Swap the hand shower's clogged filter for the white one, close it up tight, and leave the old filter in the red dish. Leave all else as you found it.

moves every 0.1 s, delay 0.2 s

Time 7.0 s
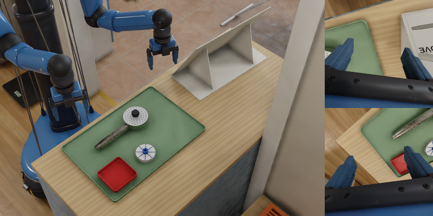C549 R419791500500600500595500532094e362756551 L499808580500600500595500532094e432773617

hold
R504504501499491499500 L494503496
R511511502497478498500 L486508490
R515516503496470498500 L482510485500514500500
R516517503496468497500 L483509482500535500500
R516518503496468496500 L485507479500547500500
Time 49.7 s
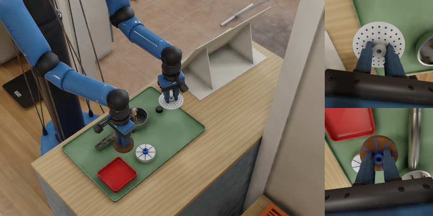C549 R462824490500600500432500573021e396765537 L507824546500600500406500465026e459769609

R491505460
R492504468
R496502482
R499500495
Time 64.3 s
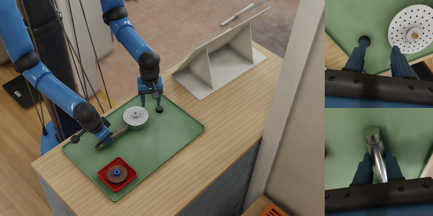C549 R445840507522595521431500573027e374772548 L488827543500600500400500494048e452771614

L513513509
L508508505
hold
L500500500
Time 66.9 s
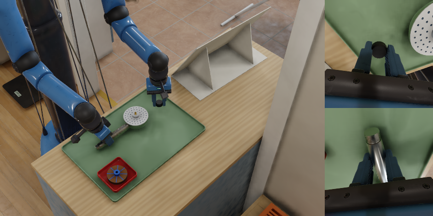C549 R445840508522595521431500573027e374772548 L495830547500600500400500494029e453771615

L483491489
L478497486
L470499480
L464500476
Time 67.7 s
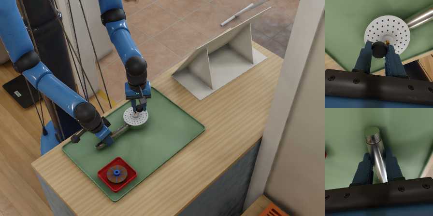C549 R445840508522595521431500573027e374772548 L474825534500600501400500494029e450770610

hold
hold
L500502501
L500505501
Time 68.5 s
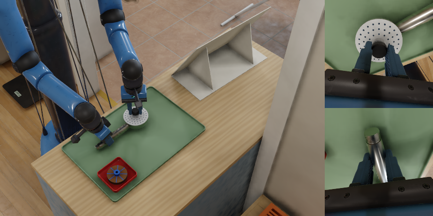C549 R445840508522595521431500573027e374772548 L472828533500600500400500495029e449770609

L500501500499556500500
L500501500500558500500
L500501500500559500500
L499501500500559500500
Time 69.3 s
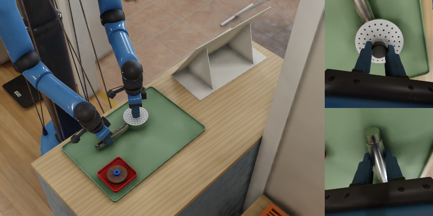C549 R445840508522595521431500572027e374772549 L472828533500600500497500600029e449770609

L499501501500559500500
L499501501500559500500
L500501501500559500500
L500501501500559500500
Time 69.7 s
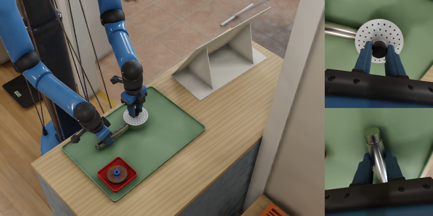C549 R445840508522595521431500572027e374772549 L472829532500600500576500565029e449770609

L500501501500559500500
L500501502500559500500
L500501502500558500500
L500501501500558500500
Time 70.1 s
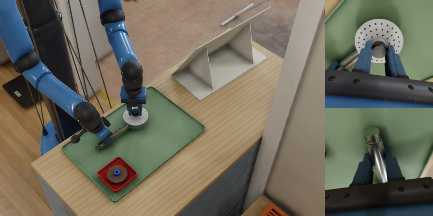C549 R445840508522595521431500572027e374772548 L472829532500600500598500480029e449770609

L501501501501559500500
L501501501500559500500
L501501501500559500500
L501501501500559500500
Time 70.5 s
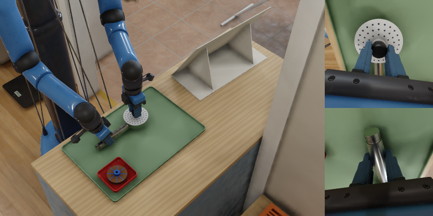C549 R445840508522595521431500573027e374772548 L472829532500600500546500411029e449770609

L501501501500559500500
L501501500500558499500
L501501500500559499500
L501501500500555500500
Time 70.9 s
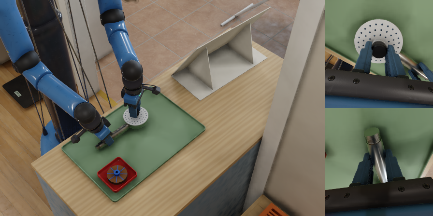C549 R445840508522595521431500573027e374772548 L472829533500600500459500409029e449770609

L501501500500534500500
hold
L501501499500502500500
hold
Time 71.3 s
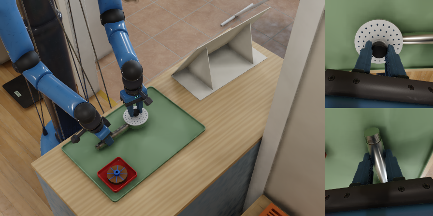C549 R445840508522595521431500573027e374772548 L472829533500600500413500451029e449770609

hold
L501501499500500500512
hold
hold
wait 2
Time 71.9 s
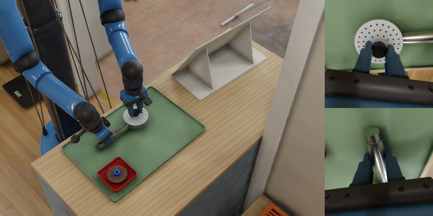C549 R445840508522595521431500573027e374772548 L472829533500600500412500452029e449770609

L500501500
L500500500500496500500
L499500500500475500500
L499499500500453500500
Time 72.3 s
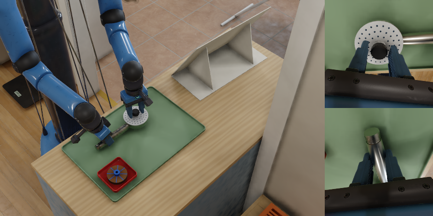C549 R445840508522595521431500572027e374772548 L472829533500600500413500451041e449770609

L500499500500444500500
L500500500500442500500
L500500500500442500500
L500500500501442500500
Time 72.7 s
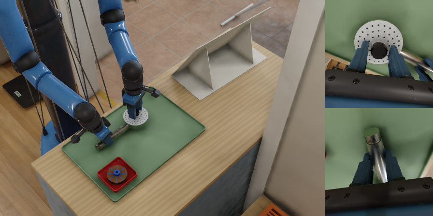C549 R445840508522595521431500573027e374772548 L472829532500600500465500406041e449770609

L500499500501442500500
L500499500500442499500
L500500500500442499500
L500500500500442500500
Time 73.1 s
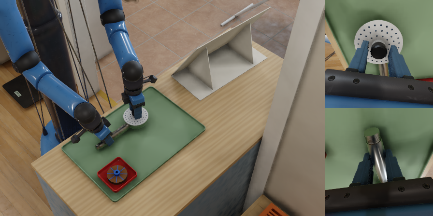C549 R445840508522595521431500573027e374772548 L472829533500600500551500414041e449770609

L500500500500442500500
L500500500500442500500
L500500500500442500500
L500499500500442500500
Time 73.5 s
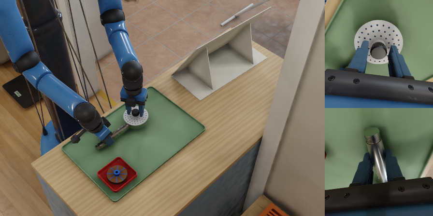C549 R445840508522595521431500573027e374772548 L472829533500600500599500486041e449770609

L500499500500442500500
L499500500500442500500
L499500500500442500500
L500500500500442500500
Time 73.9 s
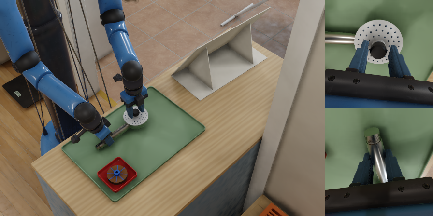C549 R445840508522595521431500573027e374772548 L472829533500600500573500568041e449770609

L500499500500442500500
L500499500500442500500
L500500500500442500500
L500500500500442500500
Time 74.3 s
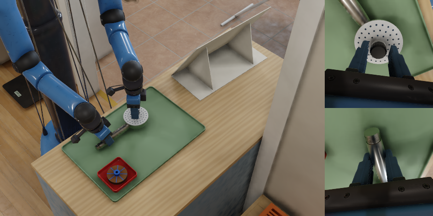C549 R445840508522595521431500573027e374772548 L472829533500600500492500600041e449770609

L500500500500442500500
L500500500500442499500
L500500500500442499500
L499499500500446500460
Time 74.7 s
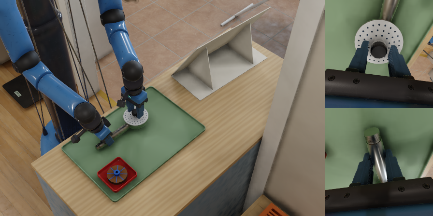C549 R445840508522595521431500573027e374772548 L472829533500600500418500557041e449770609

L499499500500465500500
L500500500500489500500
L500500500500521500500
L500500500500547500500
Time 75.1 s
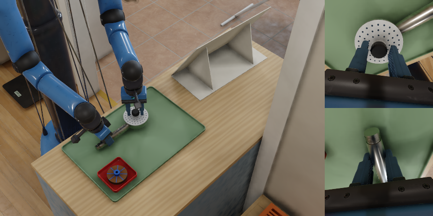C549 R445840508522595521431500573027e374772548 L472829533500600500400500496040e449770609

L500500499500557500500
L500500499500558500500
L499500500500558500500
L499500500500558500500
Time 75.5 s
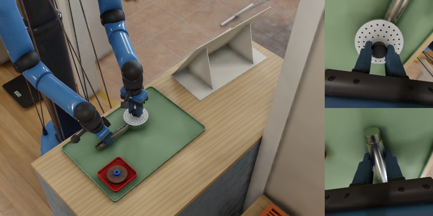C549 R445840508522595521431500573027e374772548 L472829533500600500420500560029e449770609

L499500500500559501500
L499500500500559501500
L499500500500558500500
L499500500500558500500
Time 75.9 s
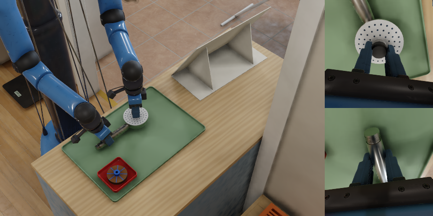C549 R445840508522595521431500572027e374772548 L472829533500600500497500600029e449770609

L500500500500559500500
L500500500500559500500
L500500501500558500500
L500500501500558500500
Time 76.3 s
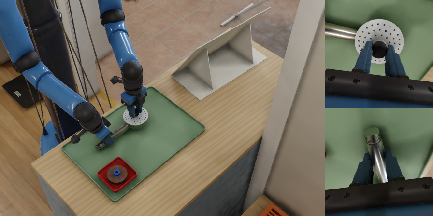C549 R445840508522595521431500572027e374772548 L472829532500600500577500564029e449770609

L500500501501558500500
L500500501500559500500
L501500501500559500500
L501500501501558500500
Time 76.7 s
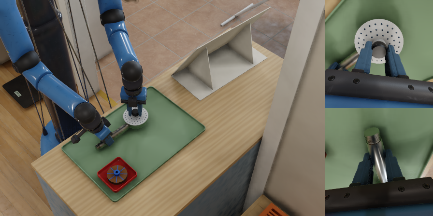C549 R445840508522595521431500572027e374772548 L472829532500600500598500480029e449770609

L501500501500558500500
L501500501500558500500
L501500501500558499500
L501500501500559500500
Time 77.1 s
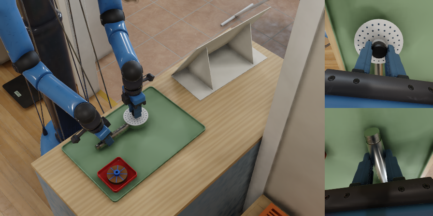C549 R445840508522595521431500572027e374772548 L472829532500600500546500411029e449770609

L501500501500559500500
L501500500500558499500
L501500500500558499500
L501500500500555500512
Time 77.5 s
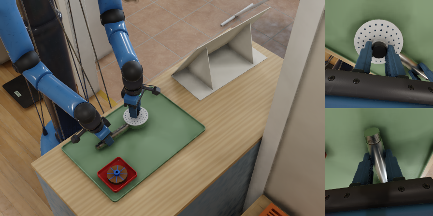C549 R445840508522595521431500573027e374772548 L472829533500600500459500409029e449770609

L501500500500534500500
hold
hold
L500500500500500500500
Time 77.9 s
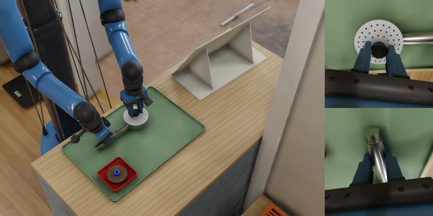C549 R445840508522595521431500573027e374772548 L472829533500600500413500451038e449770609

hold
hold
L499499500500475500500
L499499500500450500500
L500500500500443500500
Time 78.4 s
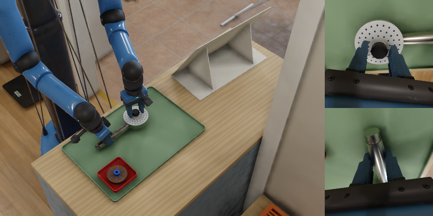C549 R445840508522595521431500573027e374772548 L472829533500600500415500447041e449770609

L500500500500442500500
L500500500500442500500
L500499500500442500500
L500499500500442500500
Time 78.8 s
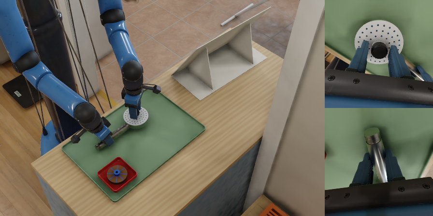C549 R445840508522595521431500573027e374772548 L472829533500600500487500401041e449770609

L500500499501442500500
L500500499501442500500
L500500500500442500500
L499500501500442500500
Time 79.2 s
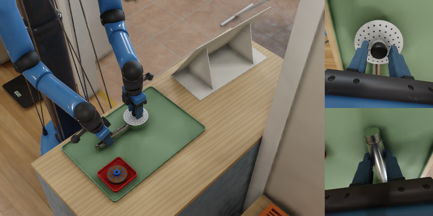C549 R445840508522595521431500573027e374772548 L472829532500600500569500427041e449770609

L499500500500442500500
L500499500500442500500
L500500500500442500500
L500500500500442500500
